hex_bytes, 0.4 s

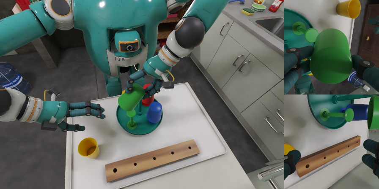R -152 418 201, 64 74 19, 71 -67 21, 88, tips 0 -53 146, 12 52 147, -12 52 147. L -1 373 291, -54 83 -16, -80 -56 -23, 49, tips 0 34 145, 12 -32 147, -12 -33 147. Base. Camera 628, 3 80 60, 100 -4 0

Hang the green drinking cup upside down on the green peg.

74E6628BDB768098064BB8008008008008008008008008008077A58BBBA07FD803BAD800800800800800800800800800800800800
